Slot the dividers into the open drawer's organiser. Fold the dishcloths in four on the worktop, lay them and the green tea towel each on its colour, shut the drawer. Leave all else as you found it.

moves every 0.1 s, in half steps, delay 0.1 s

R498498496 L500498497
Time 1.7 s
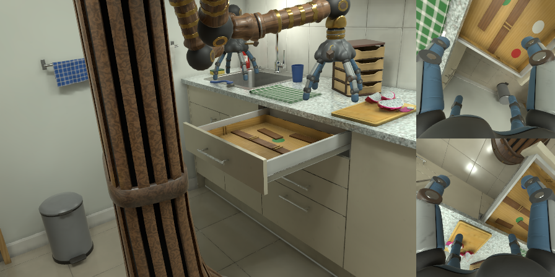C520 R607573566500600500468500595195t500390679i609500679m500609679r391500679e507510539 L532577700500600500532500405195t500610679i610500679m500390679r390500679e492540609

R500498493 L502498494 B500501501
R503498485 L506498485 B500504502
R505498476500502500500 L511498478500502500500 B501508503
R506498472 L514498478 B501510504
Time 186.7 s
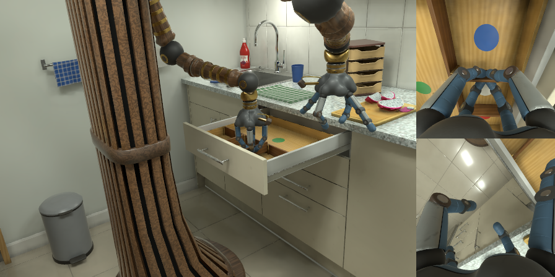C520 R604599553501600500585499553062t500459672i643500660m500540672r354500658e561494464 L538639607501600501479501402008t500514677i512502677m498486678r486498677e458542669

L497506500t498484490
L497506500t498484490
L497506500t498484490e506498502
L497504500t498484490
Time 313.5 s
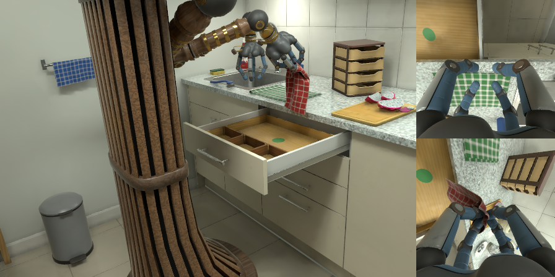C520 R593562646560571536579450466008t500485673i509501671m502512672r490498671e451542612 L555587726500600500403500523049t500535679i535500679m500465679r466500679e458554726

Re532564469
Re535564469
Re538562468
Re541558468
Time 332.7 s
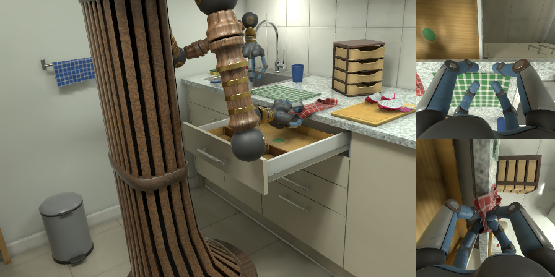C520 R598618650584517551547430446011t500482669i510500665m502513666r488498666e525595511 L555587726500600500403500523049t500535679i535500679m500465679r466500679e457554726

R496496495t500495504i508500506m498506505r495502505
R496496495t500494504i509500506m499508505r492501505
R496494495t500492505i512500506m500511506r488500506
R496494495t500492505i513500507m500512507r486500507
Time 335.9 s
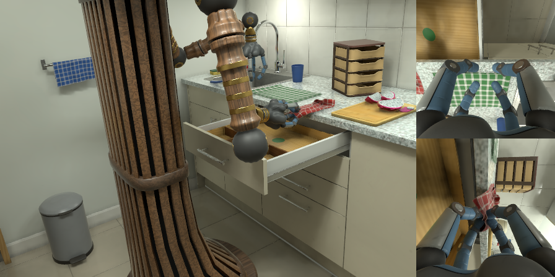C520 R593617647583518552548430447007t500484674i510500671m503511671r490497671e526594507 L555588726500600500403500523049t500535679i535500679m500465679r466500679e457554726

R503480500496500505500e504500505
R504472501497500508500e504502508
R506462502495502511500e499504512
R510452503493502512500
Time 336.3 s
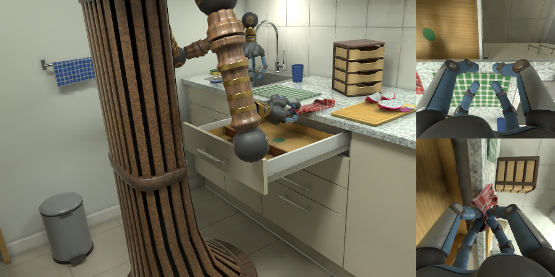C520 R594612648583523551551431448007t500484674i510500671m503511671r490497671e527594507 L555588726500600500403500523049t500535679i535500679m500465679r466500679e457554726

R511448505491500513500
R512446507491500513500
R516446509493500512500
R520448510493500512500
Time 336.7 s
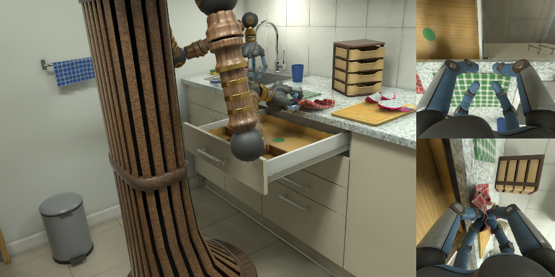C520 R597600650580535549558434453007t500484674i510500671m503511671r490497671e524596514 L555587726500600500403500523049t500535679i535500679m500465679r466500679e457554726

R523448512493500512500
R525448513495500511500
R525450513493500510500
R523448512492500511500
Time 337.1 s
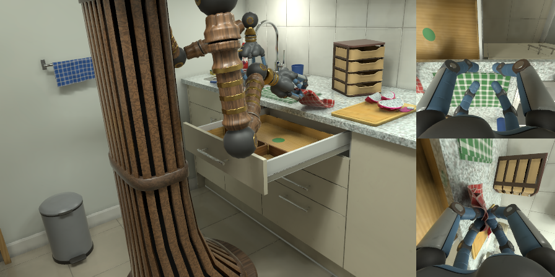C520 R602591653576544547564437456007t500485674i510500671m503511671r490497671e520598524 L555588726500600500403500523049t500535679i535500679m500465679r466500679e457554726

R519448511493502512500
R518448509495502511500
R515448506493500510500
R510446503492500511500
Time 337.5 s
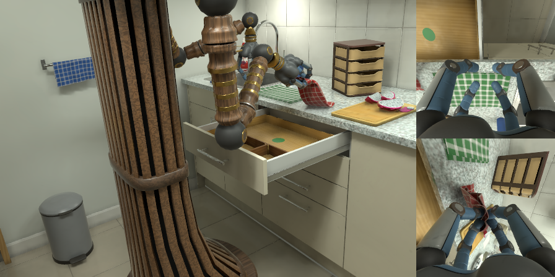C520 R606580655572553545569440459007t500485674i510500671m503511671r490497671e514599544 L555588726500600500403500523049t500535679i535500679m500465679r466500679e457554726

R504446501493502512500e469480606
R501444498495502511500e472474603
R498444499493500510500
R501444496493502510500
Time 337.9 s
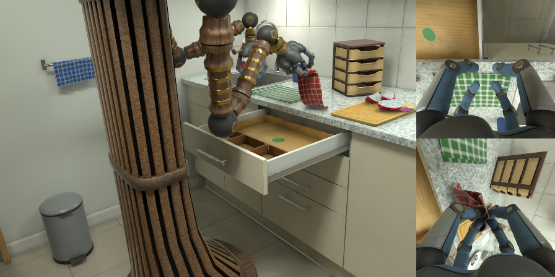C520 R607569656567561542574444463007t500485674i510500671m503511671r490497671e508595565 L555588726500600500403500523049t500535679i535500679m500465679r466500679e457554726

R501446496493502510500
R500450497493502510500
R498458499496500509500
R500466497497500508500
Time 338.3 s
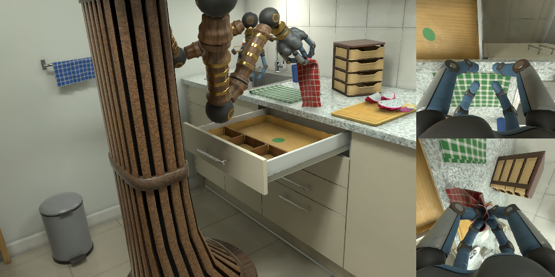C520 R607557656562569538579449465007t500485674i510500671m503511671r490497671e506585588 L555588726500600500403500523049t500535679i535500679m500465679r466500679e457554726

R501476496
R500484497499500502500
hold
hold
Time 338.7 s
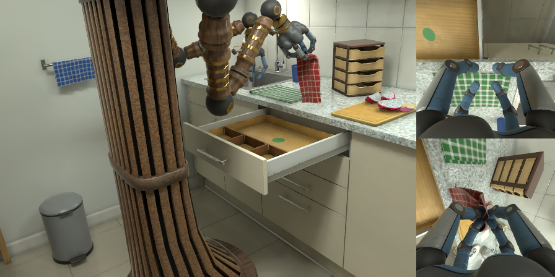C520 R607553656560571537580450466007t500485674i510500671m503511671r490497671e507583593 L555587726500600500403500523049t500535679i535500679m500465679r466500679e457554726

hold
hold
hold
hold
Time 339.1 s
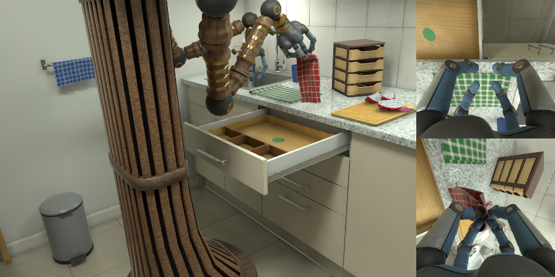C520 R607554656560571537580450466007t500485674i510500671m503511671r490497671e507582593 L555587726500600500403500523049t500535679i535500679m500465679r466500679e457554726

hold
hold
hold
hold
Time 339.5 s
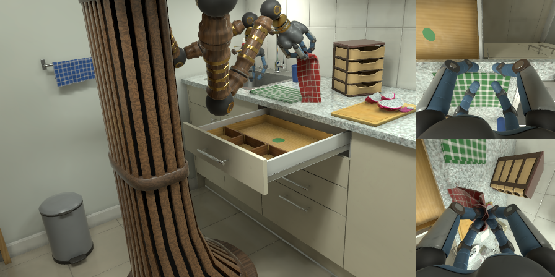C520 R607554656560571537580450466007t500485674i510500671m503511671r490497671e507582593 L555588726500600500403500523049t500535679i535500679m500465679r466500679e457554726

hold
hold
hold
hold
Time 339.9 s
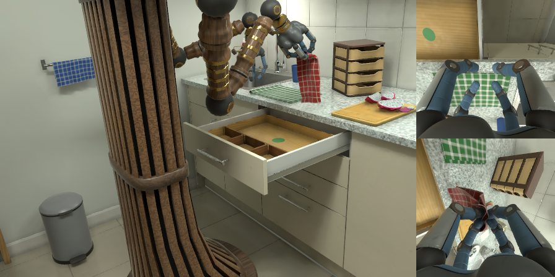C520 R607554656560571537580450466007t500485674i510500671m503511671r490497671e507582593 L555588726500600500403500523049t500535679i535500679m500465679r466500679e457554726

hold
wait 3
R496498495
R493498492
R487498488
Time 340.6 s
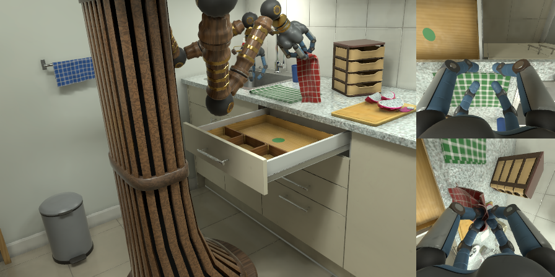C520 R607554656560571537580450466007t500485674i510500671m503511671r490497671e507583593 L555588726500600500403500523049t500535679i535500679m500465679r466500679e457554726

R480500483
R473502480501500498500
R468502476
R465504474500500497500e486518465
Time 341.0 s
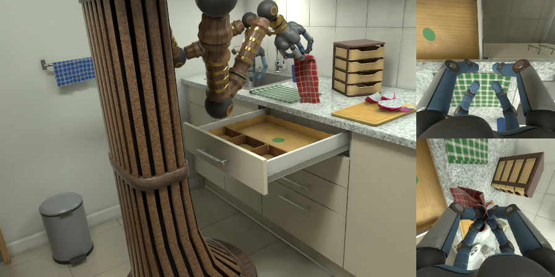C520 R603554653561570538579450466007t500485674i510500671m503511671r490497671e506585589 L555588726500600500403500523049t500535679i535500679m500465679r466500679e457554726

R463506473502500497500e486520458
R463510476502500497500e495522452
R471514479
R482516484501500498500
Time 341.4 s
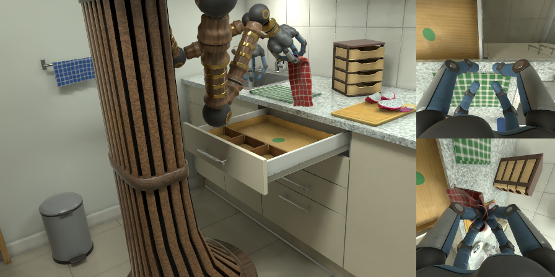C520 R595555648563568539578448465007t500485674i510500671m503511671r490497671e504590578 L555588726500600500403500523049t500535679i535500679m500465679r466500679e457554726

R492520491
R496532495499500502500
R498544496
R500552497499500502500
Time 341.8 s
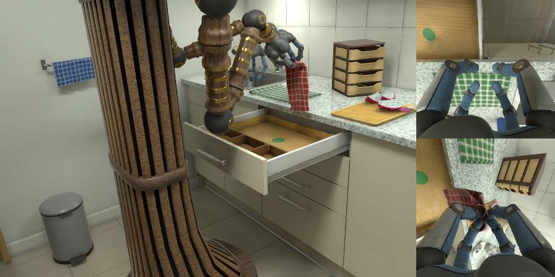C520 R592560647563568539578448465007t500485674i510500671m503511671r490497671e505593569 L555587726500600500403500523049t500535679i535500679m500465679r466500679e457554726

R500554497498500503500
R500548497
R500538497
R504526501499500504500
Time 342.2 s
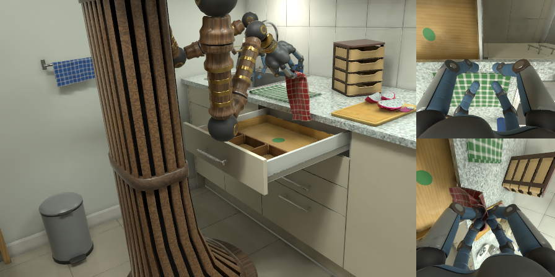C520 R592572647562569537578448465007t500485674i510500671m503511671r490497671e508596558 L555587726500600500403500523049t500535679i535500679m500465679r466500679e457554726

R512516507498500506500
R525510513495500506500
R535508520495500506500
R542506524498500506500e488480571
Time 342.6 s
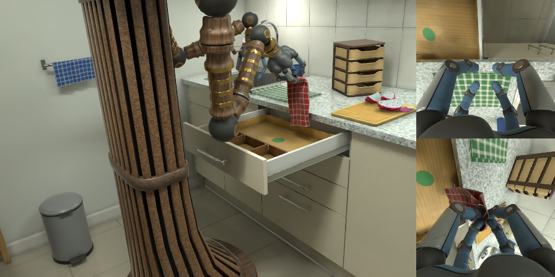C520 R595577649560572536580450466007t500485674i510500671m503511671r490497671e508596560 L555587726500600500403500523049t500535679i535500679m500465679r466500679e457554726

R545504526498500506500e490476572
R545504526496500505500e498474570
R547506524496500505500e505474564
R542508524498500503500e507476555
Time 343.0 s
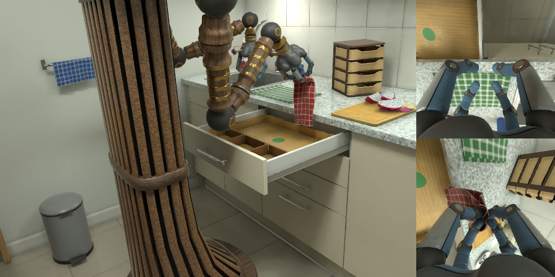C520 R607579656555576534583454468007t500485674i510500671m503511671r490497671e507590579 L555588726500600500403500523049t500535679i535500679m500465679r466500679e457554726

R538508523498500503500
R535510520498500503500
R536512519499500504500
R536512519499500504500
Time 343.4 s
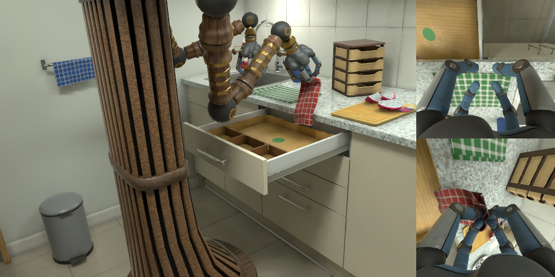C520 R614581660553578532584456469007t500485674i510500671m503511671r490497671e509586586 L555588726500600500403500523049t500535679i535500679m500465679r466500679e457554726

R536510519498500503500
R531510518498500503500
R530512517498500503500
R527510515498500503500
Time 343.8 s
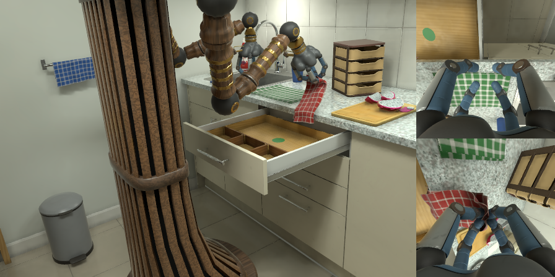C520 R623585666550581530586458470007t500485674i510500671m503511671r490497671e514581595 L555588726500600500403500523049t500535679i535500679m500465679r466500679e457554726

R522508511
R516506509500500503500
R514506505
R510502503
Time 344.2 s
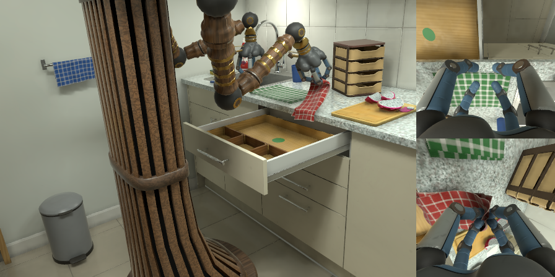C520 R627587668548583529587460470007t500485674i510500671m503511671r490497671e516578598 L555588726500600500403500523049t500535679i535500679m500465679r466500679e457554726

R504500501
hold
hold
hold
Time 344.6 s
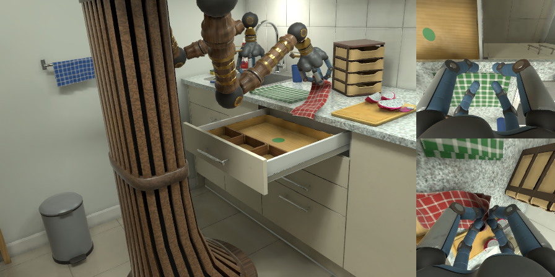C520 R629587669548583529587460470007t500485674i510500671m503511671r490497671e517578599 L555588726500600500403500523049t500535679i535500679m500465679r466500679e457554726

hold
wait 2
R500502497
R500508497
R498514496
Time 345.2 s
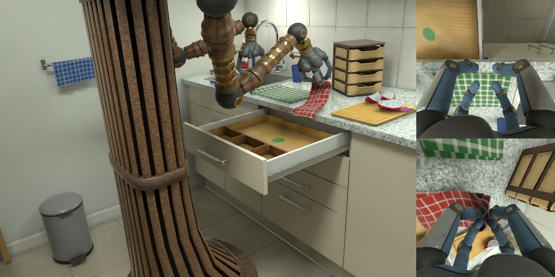C520 R629588669548583529587460470007t500485674i510500671m503511671r490497671e517578599 L555588726500600500403500523049t500535679i535500679m500465679r466500679e457554726

R499520494
R498526493500498500500
R495530494e496506492
R493528492
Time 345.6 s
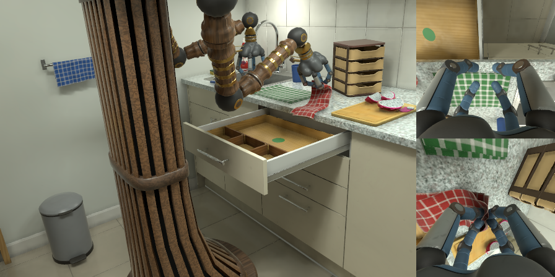C520 R628594668548583529587460471007t500485674i510500671m503511671r490497671e516580596 L555588726500600500403500523049t500535679i535500679m500465679r466500679e457554726

R492518491
R486510485502500497500
R479506482504500495500
R471502479505500494500
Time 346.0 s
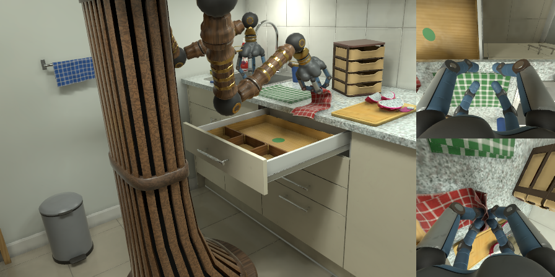C520 R626597667549582530586459471007t500485674i510500671m503511671r490497671e514583592 L555588726500600500403500523049t500535679i535500679m500465679r466500679e457554726

R468500476506500492500
R466502475506500492500
R467504474505500494500
R471506476506500492500
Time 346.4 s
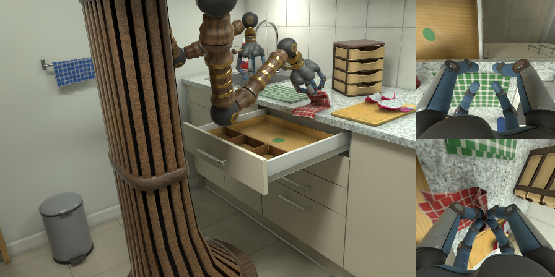C520 R619598662554577533584455469007t500485674i510500671m503511671r490497671e511589580 L555587726500600500403500523049t500535679i535500679m500465679r466500679e457554726

R472510477506500492500
R472512477504500491500
R473514480505500489500
R473516480507500490500
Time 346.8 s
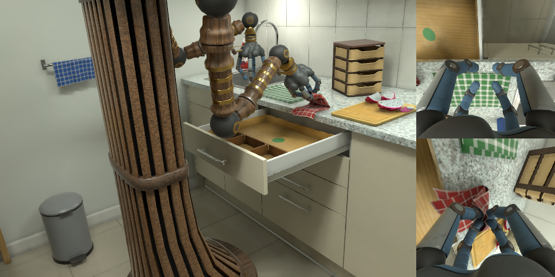C520 R613600658559572536580450467007t500485674i510500671m503511671r490497671e510595564 L555587726500600500403500523049t500535679i535500679m500465679r466500679e457554726

R474518478507498490500
R475518479507498490500
R477520481507500490500
R477520483507500490500
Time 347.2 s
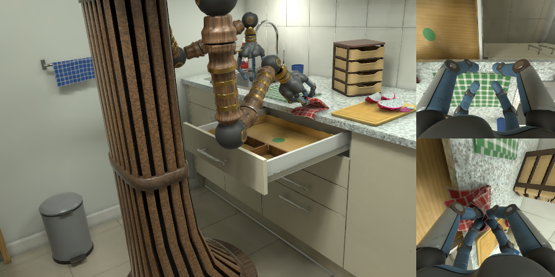C520 R608604654565565540576446465007t500485674i510500671m503511671r490497671e514598545 L555587726500600500403500523049t500535679i535500679m500465679r466500679e457554726

R479520485506500492500
R482518487505500494500
R487514488505500494500
R490510493504498495500
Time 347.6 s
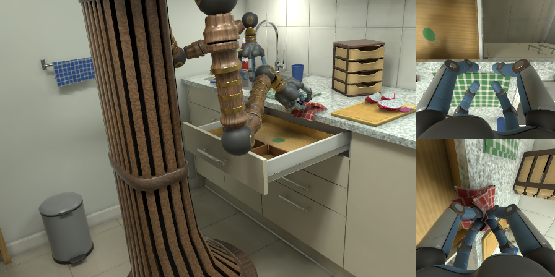C520 R604608652569559542573443462007t500485674i510500671m503511671r490497671e518598531 L555587726500600500403500523049t500535679i535500679m500465679r466500679e457554726

R496506495
R498502496
hold
hold
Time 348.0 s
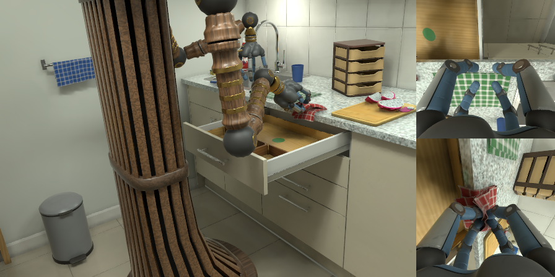C520 R603609651569558543572442462007t500485674i510500671m503511671r490497671e520598527 L555588726500600500403500523049t500535679i535500679m500465679r466500679e457554726

hold
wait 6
R498496499501502498500
Rt500519487
R498496499t500513493i484500490m497483490r516503490
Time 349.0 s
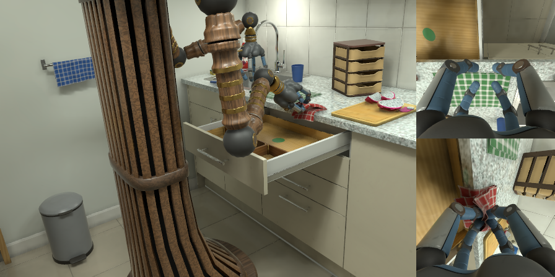C520 R603609651570558543572442462007t500485674i510500671m503511671r490497671e520598527 L555587726500600500403500523049t500535679i535500679m500465679r466500679e457554726

R500496497t500499501i503500502m497502502r498503502
R500494497t500488504i517500507m498516507r484503507
R500494497t500488504i517500507m498516507r483503507
Rt500486504i519500506m499518506r481501506
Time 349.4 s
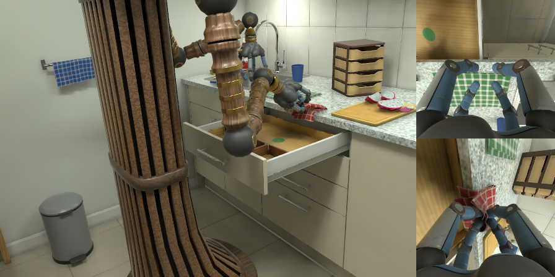C520 R603608652570557543571442461015t500481676i515500674m501516674r485499674e520598527 L555587726500600500403500523049t500535679i535500679m500465679r466500679e457554726

R500496497t500495501i507500502m499507502r492500502
R500494497t500494500i508500500m500507500r492500500
Rt500499500i502500500m500502500r498500500
R500496497t500494500i506500500m500506500r494500500
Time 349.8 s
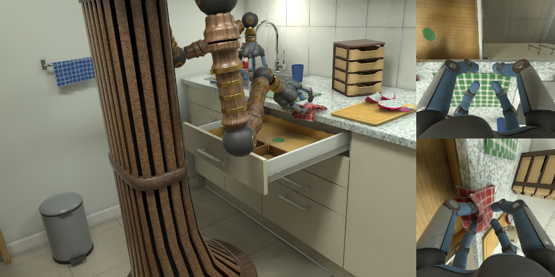C520 R603607652570557543571442461043t500469679i531500679m500531679r469500679e520598528 L555587726500600500403500523049t500535679i535500679m500465679r466500679e457554726

R500494497
hold
R498496496
hold
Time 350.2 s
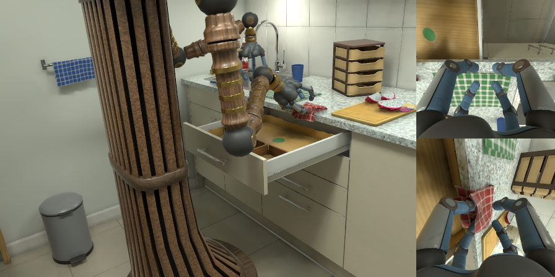C520 R603607652570557543571442461054t500463679i536500679m500536679r463500679e519598528 L555587726500600500403500523049t500535679i535500679m500465679r466500679e457554726

hold
R500498497
hold
Rt500497500i503500500m500503500r497500500
R495498494501500498500t500493500i508500500m500508500r493500500e510500493
R490500490t500493500r493500500
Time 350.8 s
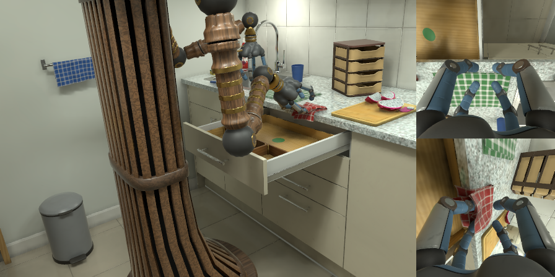C520 R603606651570557543571442461061t500459679i540500679m500540679r460500679e520598527 L555588726500600500403500523049t500535679i535500679m500465679r466500679e457554726

R481500486504500498500
R473500480505500496500
R472502477505500494500
R473504480506500492500
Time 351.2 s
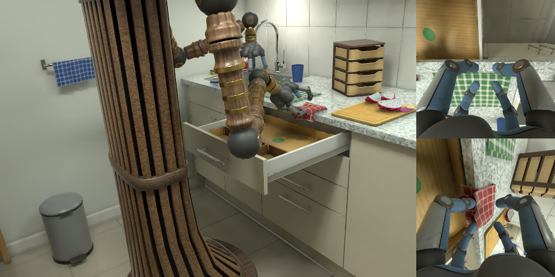C520 R598607648571554544570441460070t500455679i545500679m500545679r455500679e523597521 L555587726500600500403500523049t500535679i535500679m500465679r466500679e457554726

R476506482505500489500
R476508482507500488500
R477510483508500489500
R477510483508500489500
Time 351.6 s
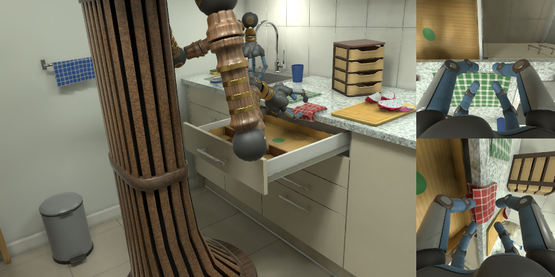C520 R593608645576546547565437457070t500455679i545500679m500545679r455500679e526595512 L555588726500600500403500523049t500535679i535500679m500465679r466500679e457554726

R479510485507500488500e516490472
R481512486507500488500
R484514488508500489500
R487514491507500490500
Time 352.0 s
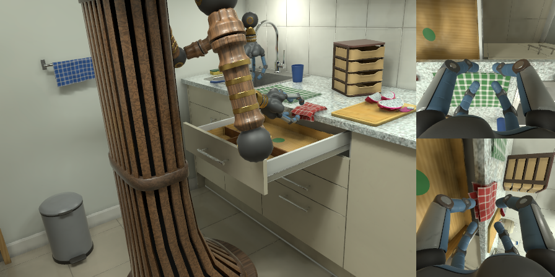C520 R589610642579536549559434453070t500455679i545500679m500545679r455500679e529593505 L555587726500600500403500523049t500535679i535500679m500465679r466500679e457554726

R490510493506498492500
R495506494
R497502498501500498500
hold
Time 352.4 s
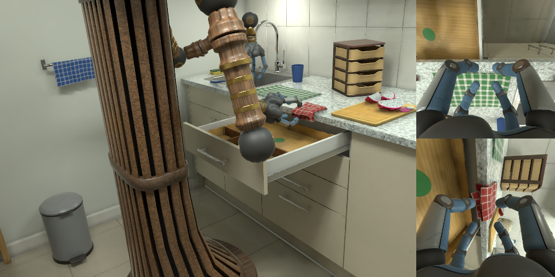C520 R587612641581531550556433451070t500455679i545500679m500545679r455500679e530592502 L555587726500600500403500523049t500535679i535500679m500465679r466500679e457554726

R500498497
hold
Rt500497500i503500500m500503500r497500500
R500502497501500498500t500492500i509500500m500509500r491500500
R500508497502500497500t500487500i514500500m500514500r486500500
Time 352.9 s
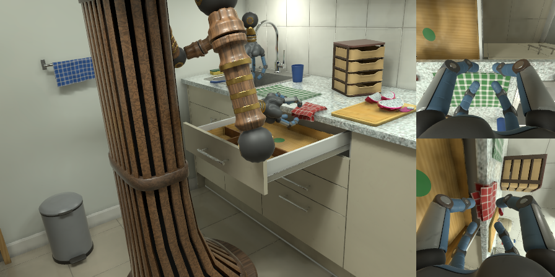C520 R587612641581530550555433451077t500451679i548500679m500548679r452500679e530592502 L555587726500600500403500523049t500535679i535500679m500465679r466500679e457554726

R501518498504500495500t500487500i514500500m500514500r486500500
R502526497503500492500
R504528498504500491500
R506526499507500490500
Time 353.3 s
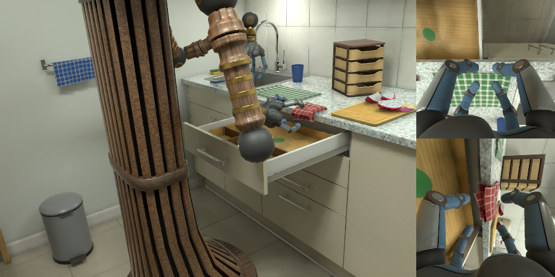C520 R588617641582526551552432449103t500439679i561500679m500561679r439500679e530592502 L555587726500600500403500523049t500535679i535500679m500465679r466500679e457554726

R506520499507500490500
R507514500504500491500
R509506504e506502509
R514502505501500498500
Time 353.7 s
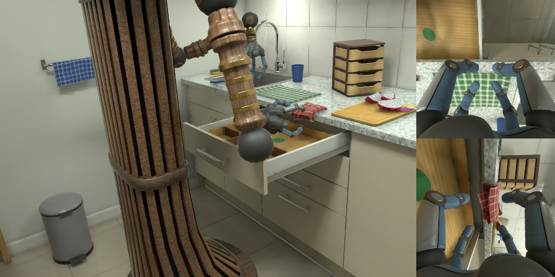C520 R590620642584518552547430447104t500439679i562500679m500562679r438500679e530593503 L555587726500600500403500523049t500535679i535500679m500465679r466500679e457554726

R518500509
R523500509
R525500513
R528500516
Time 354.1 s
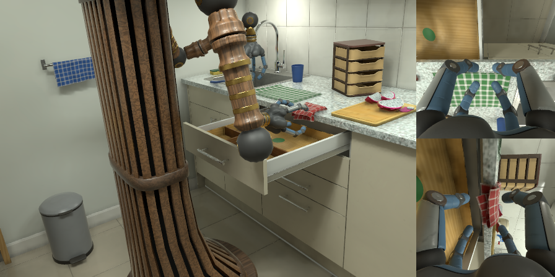C520 R594621645584517552547430446104t500439679i562500679m500562679r438500679e529593505 L555587726500600500403500523049t500535679i535500679m500465679r466500679e457554726

R530498517
R528498516
R519498511
R512498504
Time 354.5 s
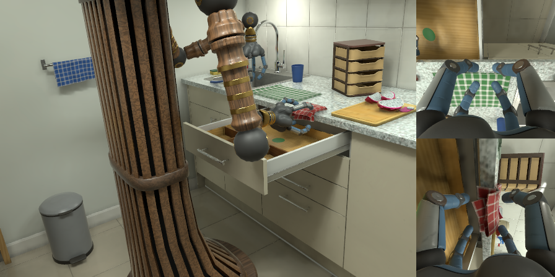C520 R600621649584517551547430446104t500439679i562500679m500562679r438500679e527595510 L555588726500600500403500523049t500535679i535500679m500465679r466500679e457554726

R506498499
hold
hold
R498498499t500502500i497500500m500497500r503500500
R498494499t500508499i489500498m500488498r511500498
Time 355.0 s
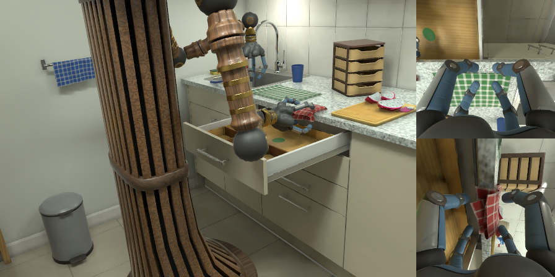C520 R602621649584517552547430446104t500439679i562500679m500562679r438500679e527595511 L555587726500600500403500523049t500535679i535500679m500465679r466500679e457554726

R498492499t500505500i495500500m500495500r505500500e507498500
R500492497t500507499i491500498m500491498r509500498
R500492497t500515497i480500495m500480495r521500495
R498494496t500503501i497500501m500497501r503500501
